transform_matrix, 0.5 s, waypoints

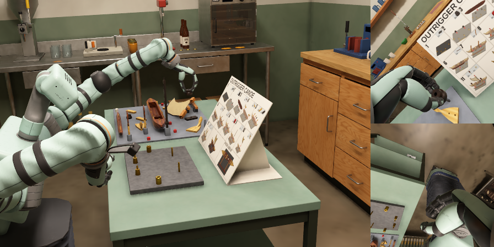R 403 -385 233, 31 93 -20, -43 -5 -90, 20, tips 13 23 105, 20 55 105, 5 56 105. L 736 336 215, 2 -2 -100, -100 -1 -2, 15, tips 13 -25 105, 20 -52 105, 6 -54 105. Base. Camera 430 -1281 626, 17 93 -32, 98 -19 -5
right matrix: 0.850 -0.426 0.310 0.403 -0.365 -0.054 0.929 -0.385 -0.379 -0.903 -0.201 0.233; gripper: 0.020; thumb: 0.013 0.023 0.105; index: 0.020 0.055 0.105; middle: 0.005 0.056 0.105
left matrix: 0.010 -1.000 0.016 0.736 -1.000 -0.010 -0.019 0.336 0.019 -0.016 -1.000 0.215; gripper: 0.015; thumb: 0.013 -0.025 0.105; index: 0.020 -0.052 0.105; middle: 0.006 -0.054 0.105
base: 0.000 0.000 0.000

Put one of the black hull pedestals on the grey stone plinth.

right matrix: 0.850 -0.426 0.310 0.403 -0.366 -0.054 0.929 -0.386 -0.379 -0.903 -0.202 0.232
left matrix: 0.003 -1.000 0.028 0.701 -0.999 -0.004 -0.037 0.146 0.038 -0.027 -0.999 0.215; gripper: 0.000; thumb: 0.014 -0.032 0.103; index: 0.019 -0.049 0.104; middle: 0.005 -0.050 0.104
